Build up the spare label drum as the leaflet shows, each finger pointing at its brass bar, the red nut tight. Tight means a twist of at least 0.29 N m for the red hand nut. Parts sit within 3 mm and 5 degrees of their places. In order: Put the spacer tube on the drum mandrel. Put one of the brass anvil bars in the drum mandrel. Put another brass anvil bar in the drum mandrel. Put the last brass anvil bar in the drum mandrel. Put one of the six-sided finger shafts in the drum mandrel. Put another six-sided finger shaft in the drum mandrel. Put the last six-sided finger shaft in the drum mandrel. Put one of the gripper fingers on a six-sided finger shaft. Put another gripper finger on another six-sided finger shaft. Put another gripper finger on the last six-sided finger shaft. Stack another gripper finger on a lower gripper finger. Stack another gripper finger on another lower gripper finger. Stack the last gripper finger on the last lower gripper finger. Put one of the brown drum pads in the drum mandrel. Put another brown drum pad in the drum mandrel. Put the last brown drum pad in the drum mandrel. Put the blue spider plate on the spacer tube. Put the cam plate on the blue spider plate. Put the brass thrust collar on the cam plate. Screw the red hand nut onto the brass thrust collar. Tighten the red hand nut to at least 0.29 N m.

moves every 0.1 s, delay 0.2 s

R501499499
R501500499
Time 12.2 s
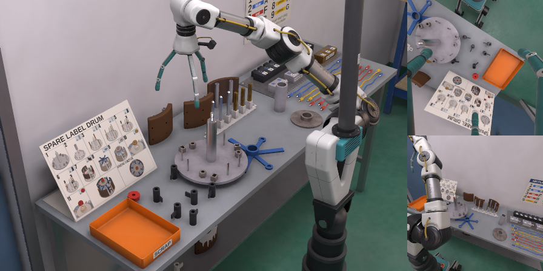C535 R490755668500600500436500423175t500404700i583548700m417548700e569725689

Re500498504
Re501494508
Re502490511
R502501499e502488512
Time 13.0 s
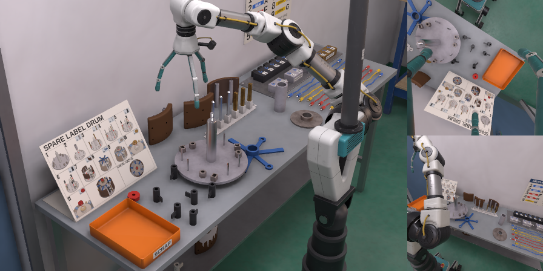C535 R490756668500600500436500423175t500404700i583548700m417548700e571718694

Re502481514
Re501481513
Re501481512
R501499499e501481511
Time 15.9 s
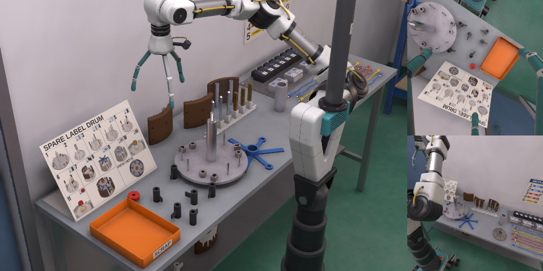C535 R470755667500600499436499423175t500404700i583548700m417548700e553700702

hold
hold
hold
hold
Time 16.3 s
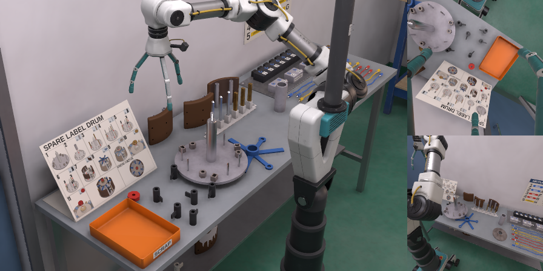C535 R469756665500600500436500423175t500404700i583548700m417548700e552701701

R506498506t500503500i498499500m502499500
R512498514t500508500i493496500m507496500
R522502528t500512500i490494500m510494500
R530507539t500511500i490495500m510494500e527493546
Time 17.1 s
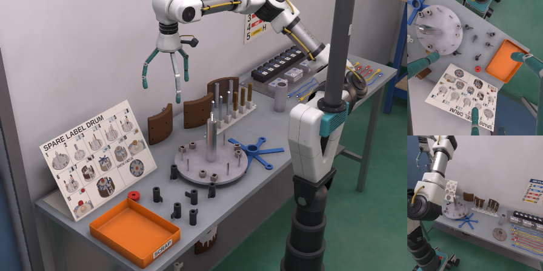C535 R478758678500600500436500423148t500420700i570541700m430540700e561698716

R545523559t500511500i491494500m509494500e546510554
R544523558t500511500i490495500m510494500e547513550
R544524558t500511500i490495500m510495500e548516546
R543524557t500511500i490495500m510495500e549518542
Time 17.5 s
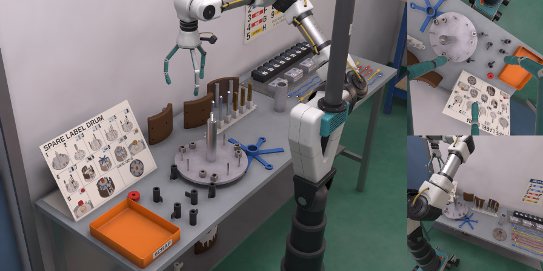C535 R493765699499600499436499423119t500435700i558533700m442533700e577699737

R544525557t500511500i490494500m510494500e550521539
R544525557t500503500i496497500m505497500e551522535
R544525557t500516498i481489497m519489497e552525532
R543525557t500502500i497498500m503499500e552527529
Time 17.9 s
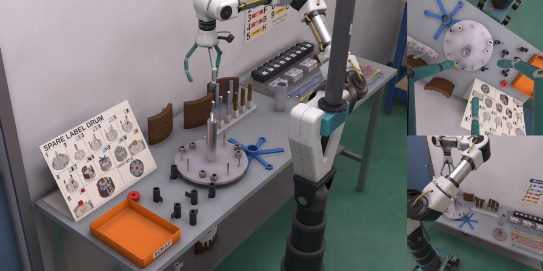C535 R508774720499600499436499423090t500450700i545526700m455526700e595705752

R543525557t500510499i487493499m512493499e551529526
R543526557t500494501i507504501m493504501e551530522
R543526557e551530518
R543526557e550532515
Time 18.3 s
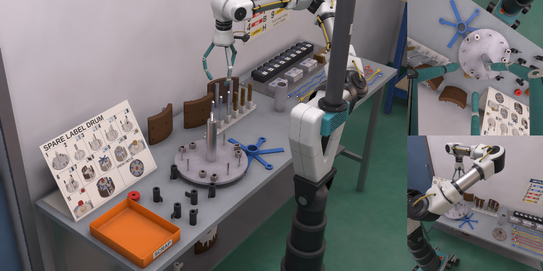C535 R524783741499600499436499423068t500458699i535520699m466520699e613714763

R543526557e548532512
R543527557e546533509
R543527557e545530505
R543527557
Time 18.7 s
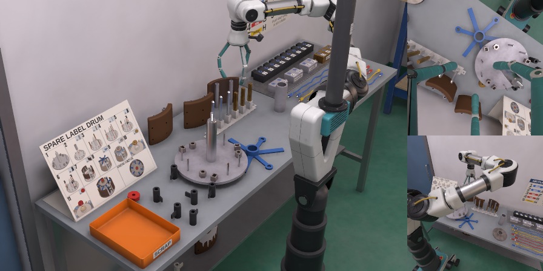C535 R540794764499600499436499423079t500454700i540523699m461523699e634727769

R542527557
R542528556
R542528556e531525498
R543529556e527522497
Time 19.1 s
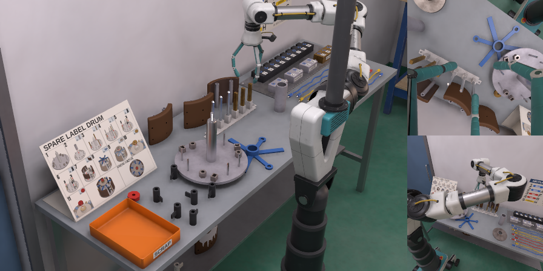C535 R553803782499600499436499423079t500454700i540523699m461523699e645735770

R543528556e523521497
R542529556e519519497
R542530556501501500500e514517498
R542531556e509514499
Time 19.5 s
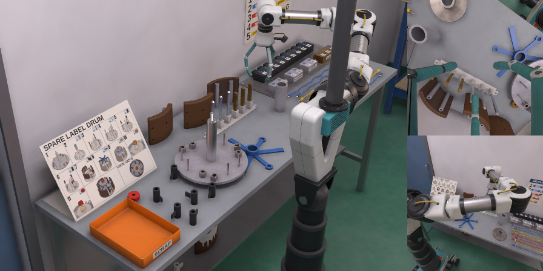C535 R570814805500600499436499423079t500454700i540523699m461523699e656745769

R541532555e505514500
R540533553501500500500e499511502
R535532547e495510503
R529530538e492508504
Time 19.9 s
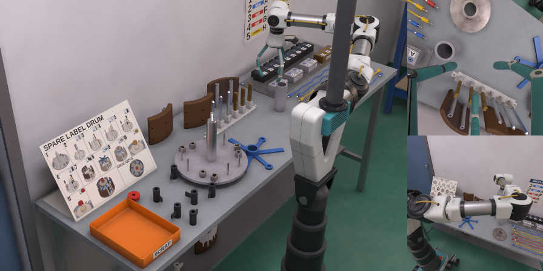C535 R585826825499600499435499424079t500454700i540523699m461523699e658749769

R519526524e493507503
R511520512e494506503
R504512503e496504502
Re497501501
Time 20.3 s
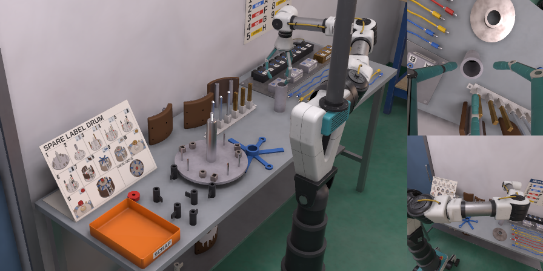C535 R594837838499600499436498424079t500454700i540523699m461523699e656751770

hold
hold
hold
hold
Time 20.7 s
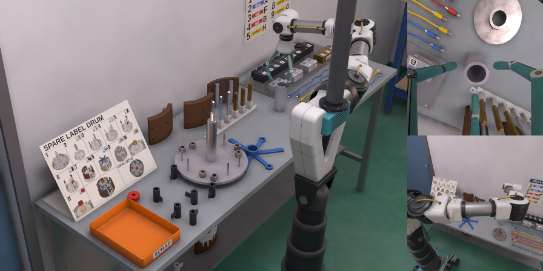C535 R595839838499600499436499424079t500454700i540523699m461523699e656751770

hold
R500498497
R500497496
hold
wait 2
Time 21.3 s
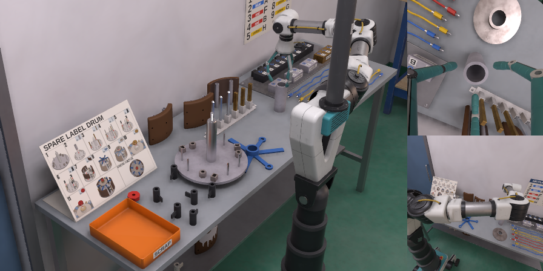C535 R594839838499600500435499424079t500454700i540523699m461523699e656751770

R500505497500501500500t500503500i498499500m502499500
R500513497t500505500i496498500m504497500
R500521497t500505500
R500524497t500505500i496498500m504497500
R500523498t500505500i496497500m504498500
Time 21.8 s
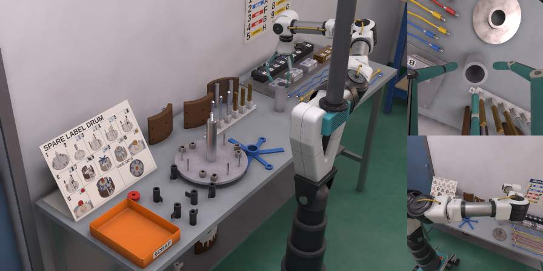C535 R594841837499600499435499424074t500457700i538522699m462522699e656752770

R501520498t500506500i496497500m504498500
R501512498t500506500i496498500m504498500
Rt500506500i496498500m504498500
Rt500506500i496498500m504498500
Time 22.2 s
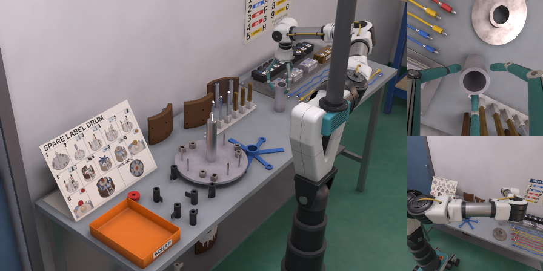C535 R594849837500600499435499424062t500464700i533519699m467519699e655754770

Rt500506500i496498500m504498500
Rt500500499i496498500m504498500
Ri496498500m500499500
Ri496497500
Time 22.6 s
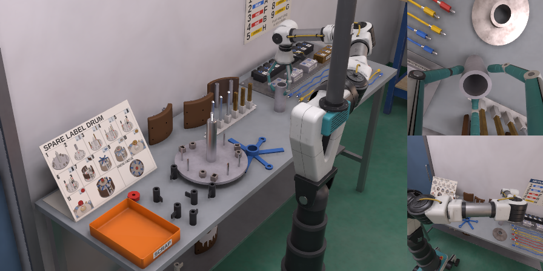C535 R595851837499600499435499424051t500470700i528516699m472517700e655754770

Ri496497500m500501500
Rt500510498i488493497m513493497
Rt500521495i476487492m526485492
Rt500529491i466481486m535479486
R500497498
R499490498i466480486
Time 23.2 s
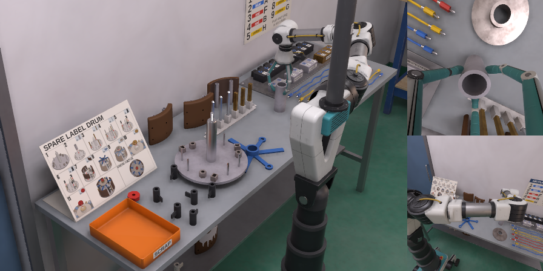C535 R595851837499600499435499424046t500470699i525514699m474515699e655755770

R498481496t500526492
R492468488i467479486
R485460477
R476453464e506488497
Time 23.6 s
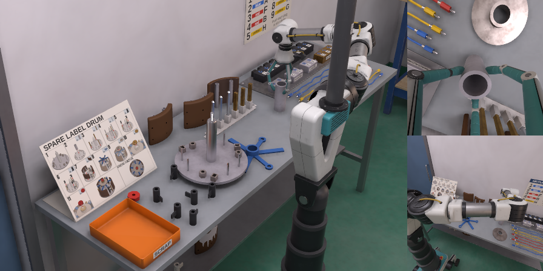C535 R594848837499600499435499424046t500471698i524515699m474516699e656754770

R470452456
R466453450
R464456448
R463458447
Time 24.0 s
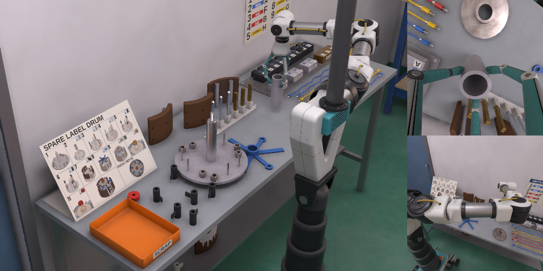C535 R586833825499600500435500424046t500471698i524515699m474516699e659750769

R462459446e488484502
R462461445e486481502
R462462445
R461462444
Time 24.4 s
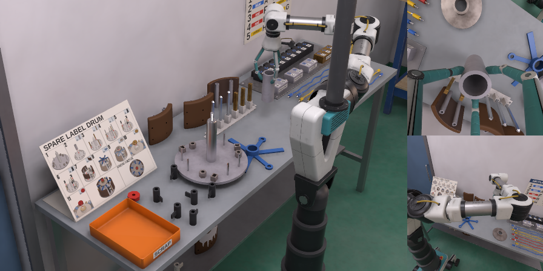C535 R574821810499600500435500424046t500471698i524515699m474516699e658747769

R461463444
R461465444e472477502
R461466444e468475501
R460466443e466472499
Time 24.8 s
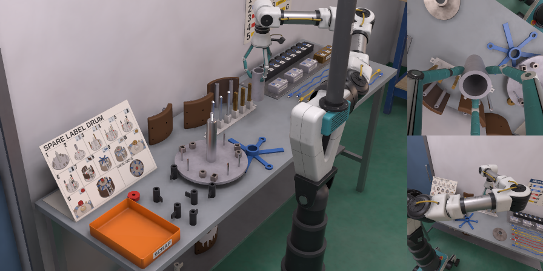C535 R559807789500600500435500424046t500471698i524515699m474516699e648738770

R460467443500500500500e464471497
R460468443e462471495
R460469442e460472493
R460470442e458473491
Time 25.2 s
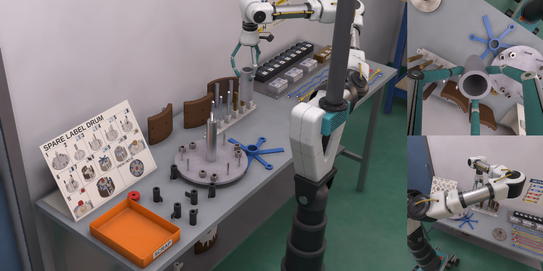C535 R547797772500600500435500424046t500471698i524515699m474516699e638730769

R460471441e456474489
R459473441e455474486
R459476441e454475483
R460480443e455479482
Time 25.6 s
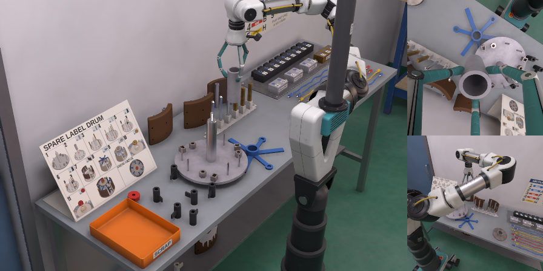C535 R533788753500600500435500424046t500471698i524515699m474516699e623719766

R463486447e458483482
R471496457e466490486
R479506468t500525493i467478485m534478486e475498492
R489517482e486505499
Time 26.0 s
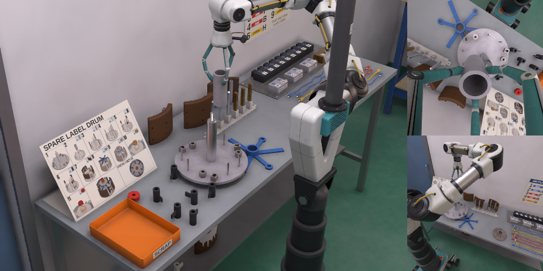C535 R517781731500600500435500424046t500471698i524515699m474516699e603709758

R496523492e493510504
R500523497e498510506
R501518499e500508505
R500509498
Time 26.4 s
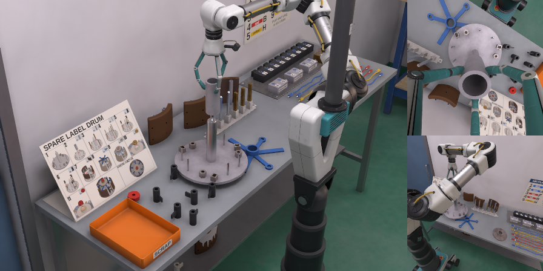C535 R513787725500600500435500424046t500471698i524514699m474515699e598711758

R500503498
R500499498
hold
hold
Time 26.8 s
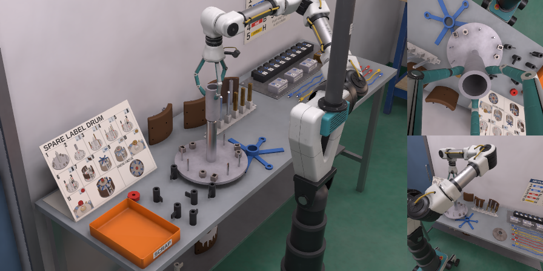C535 R513791725500600500435500424046t500471698i524514699m474515699e598712758

hold
R500504498500500501500
R500512499499500501500
R500522499499500501500
R500529499
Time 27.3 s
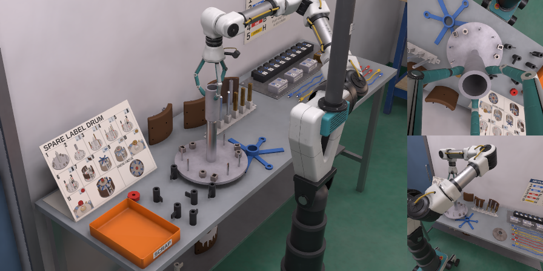C535 R513793725499600499435499424046t500471698i524514699m474515699e599713759

R500535498
R500540498e495517507
R500542498e495517507
R501543498e495518507
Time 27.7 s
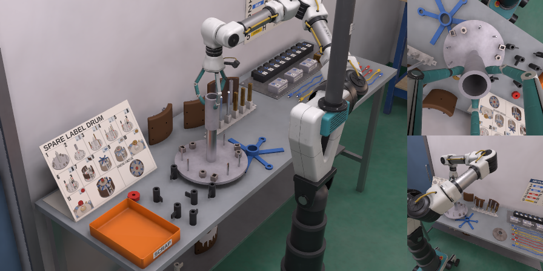C535 R513803725499600499435498424046t500471698i524514699m474515699e598717761

R500543498e494520507
R501543498e494521507
R500543499e492522506
R500542498e491522505
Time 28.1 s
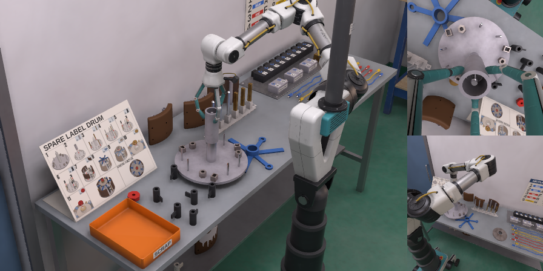C535 R513821725499600499435498424046t500471698i524514699m474515699e594725763

R501541498e492522505
R501538498e493520504
R501528499
R500518499
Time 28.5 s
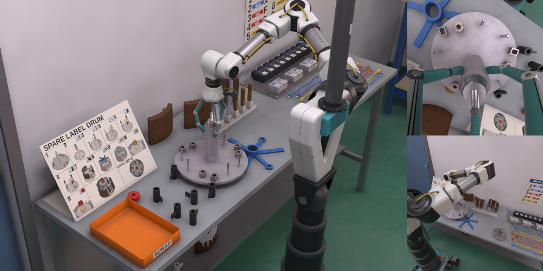C535 R513834725499600499435498424046t500470698i524514699m474515699e591730765

R500508498
hold
hold
hold
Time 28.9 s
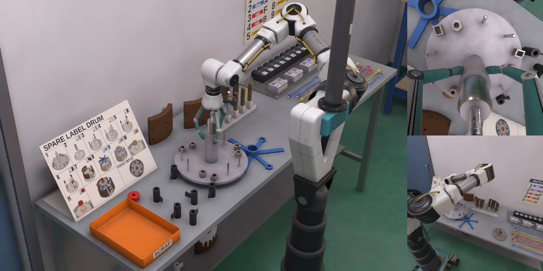C535 R513841725499600499435498424046t500470698i524514699m474515699e590734765

Rt500519496i475483491m526483491
R500499499t500506499i491494498m509494498
R500498499t500499500i501500500m499500500
R500497499i501501500m499501500
R500492499t500499500i501501500m499501500
R500484499t500498500i501501500m499501500
R500471498t500494500i506503500m495503500
R500459498t500492500i509505500m494504500
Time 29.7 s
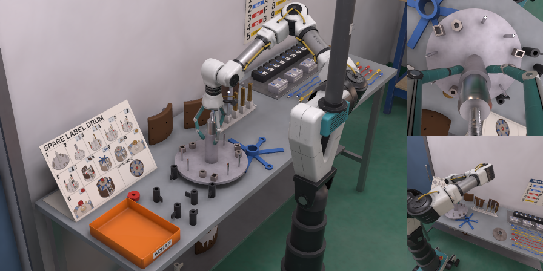C535 R513840725499600499435498424051t500468699i527515699m472516699e590734765

R500445498t500495501i507504500e512474495
R500436499i503502500e514469493
R501437499
R503444502
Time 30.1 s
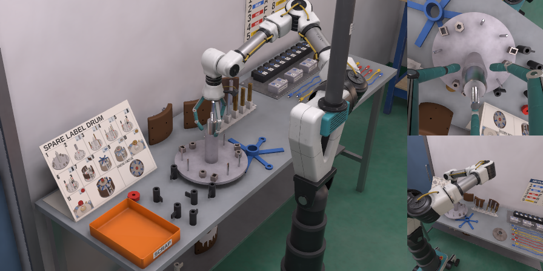C535 R513828725498600499435498424066t500460699i534520699m466520699e593729765

R508457515
R513469531
R520483548e536504511
R525492560e541510513
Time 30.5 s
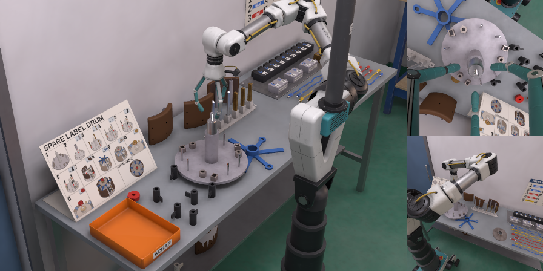C535 R514808727498600499435498424067t500460700i535520699m466520699e598720763

R528501567e542515514
R529506568e540519513
R529511568e537522512
R529514567e533522510
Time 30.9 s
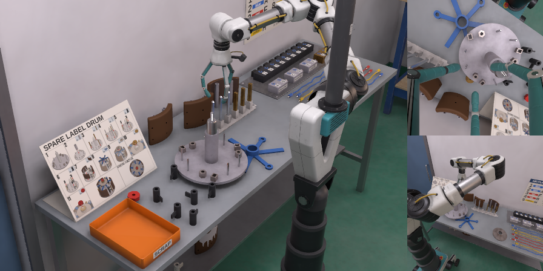C535 R521804746498600498435498424067t500460700i535520699m466520699e612722767

R528515568e529521508
R528516567e525518506
R528518567
R528520566
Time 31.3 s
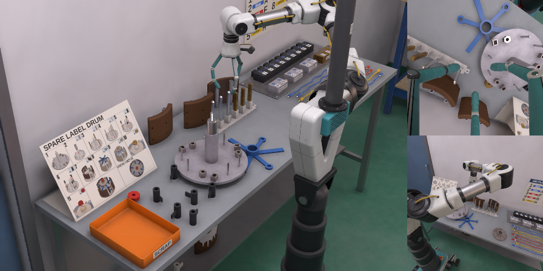C535 R532810774498600498435497424067t500460700i535520699m466520699e626731771

R528521566
R527522566501500499500e507518504
R527523566e502514503
R527524565e498514503
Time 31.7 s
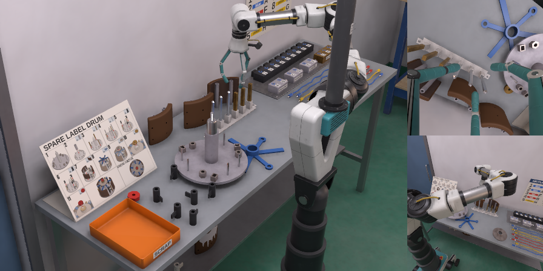C535 R541816794498600498435497424067t500460700i535520699m466520699e631736772

R527525564e493516504
R526527561502501500500e488518505
R523528554e486518504
R519526545e484518504
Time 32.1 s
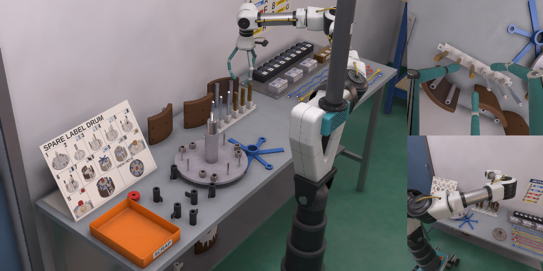C535 R551826821499600498435498424067t500460700i535520699m466520699e630743774

R513523529e487515503
R507519515e490511502
R503512504
hold
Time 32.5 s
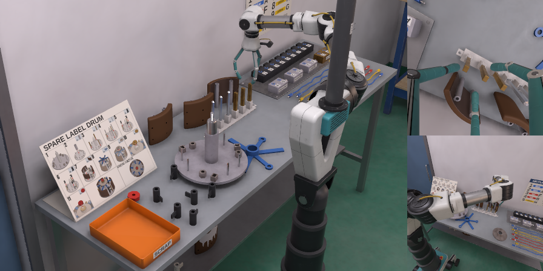C535 R557835835499600498434498425067t500460700i535520699m466520699e626747775

hold
hold
hold
R499505499500498500500t500505500i496497500m504497500
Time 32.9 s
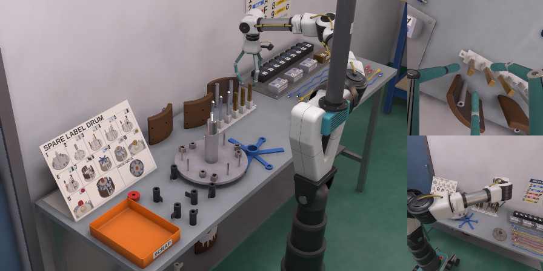C535 R558838837499600499434499425067t500460700i535520699m466520699e626748775

R499512500501497500500
R499520500501497500500t500505500i496498500m504497500
R499523499t500505500i495498500m504498500
R500524498500499500500t500505500i495498500m504498500
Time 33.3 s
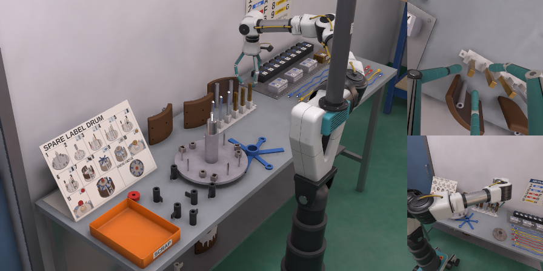C535 R558841837499600500436499423058t500465700i531518700m469518699e625749775

R500524498t500506500i496497500m504498500
R501524498t500506500i496497500m504498500
R501524498t500506500i496497500m504498500
R500521498t500506500i495498500m504498500e492510500
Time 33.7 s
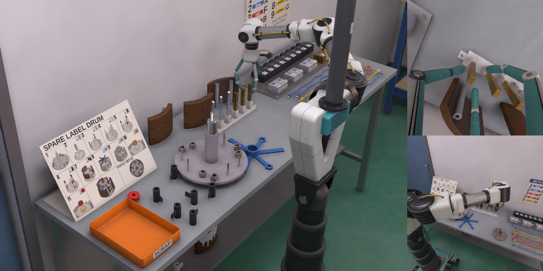C535 R558851837500600499437499422045t500473700i526515700m474515699e623754775

R500519498t500506500i496498500m504498500
R500511498t500506500i496498500m504498500
Rt500506500i496497500m504498500
Rt500506500i496497500m504498500
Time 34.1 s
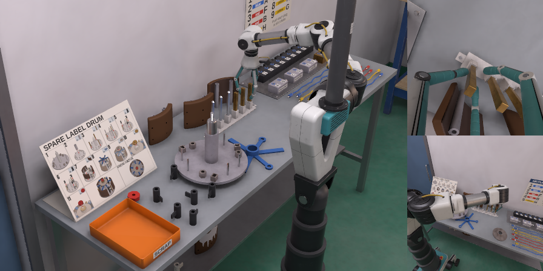C535 R558858837500600500437499422032t500480700i520512699m479512699e621756775

Rt500500499i496497500m504498500
Rt500499499i496498500m504497500
Ri496498500m504497500
Ri496498500m504497500
